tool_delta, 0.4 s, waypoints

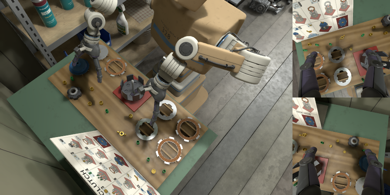R -246 758 495, -28 87 -41, -83 0 56, 126, tips 0 -74 146, 0 74 147. L 0 757 324, -43 86 -26, -52 0 85, 126, tips 0 75 146, 0 -74 147. Base. Camera 970, 2 90 44, 100 -2 0

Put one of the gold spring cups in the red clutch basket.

R488500521500500500500t500500500i500500500 L488500520500500500500 B500500500
